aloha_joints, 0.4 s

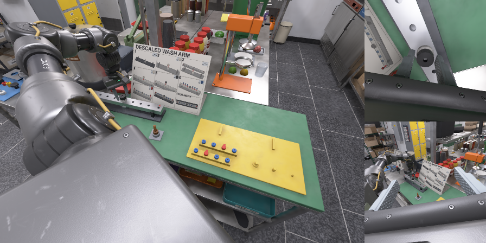R joints 111 38 -55 143 -40 -11 -47, 325 11 581, 20 97 -10, 97 -19 15, 110. L joints 29 95 -48 74 -73 9 159, 281 756 91, 0 0 -100, -100 8 0, 41. Torso joints 818. Base. Head 50 49. Camera 100 60 631, 42 50 -75, 76 -64 0
[0.499, 1.650, -0.831, 1.298, -1.270, 0.154, 2.767, 0.37, 1.932, 0.667, -0.952, 2.499, -0.705, -0.194, -0.820, 1.00, 0.818, 0.000, 0.000, 0.000, 0.870, 0.852]

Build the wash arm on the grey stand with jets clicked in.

[0.494, 1.651, -0.830, 1.300, -1.266, 0.155, 2.713, 0.01, 1.933, 0.667, -0.952, 2.499, -0.705, -0.194, -0.819, 1.00, 0.818, 0.000, 0.000, 0.000, 0.869, 0.851]
